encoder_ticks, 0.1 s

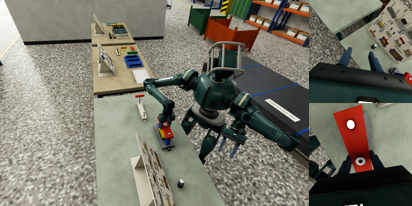R joints 82 38 -81 112 -94 97 13, 409 -125 126, 0 -1 -100, 87 -49 1, 52. L joints 86 71 -58 132 -112 96 64, 443 302 297, 66 12 -74, 18 -98 0, 50. Torso joints 420. Base. Camera 1081 326 1024, -58 -49 -65, -69 73 6
2985,2476,1123,3324,973,3148,2201,52,3023,2860,1388,3550,776,3137,2778,50,420,0,0,2048

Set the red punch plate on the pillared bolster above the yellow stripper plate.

2984,2477,1123,3328,972,3148,2205,42,3022,2863,1389,3552,777,3136,2779,50,421,0,0,2048
